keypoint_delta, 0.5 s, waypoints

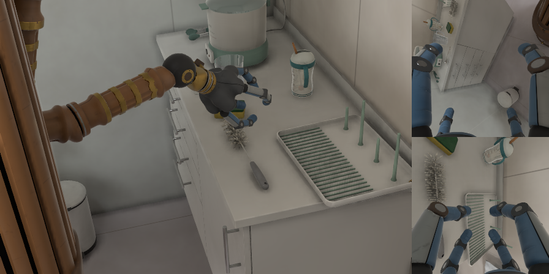R 66 826 1424, 63 62 46, 76 -39 -51, 60, tips 0 -40 179, 40 0 179, 0 40 179, -40 0 179. L -733 786 1564, 72 67 18, -4 29 -96, 195, tips 0 110 179, 110 0 179, 0 -110 179, -110 0 179. Camera 1878, -4 54 84, 100 7 0

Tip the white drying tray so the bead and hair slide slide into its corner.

R498501499497500505504496500t500500500i500500500m500500500r500500500 L501500501499500499499500499
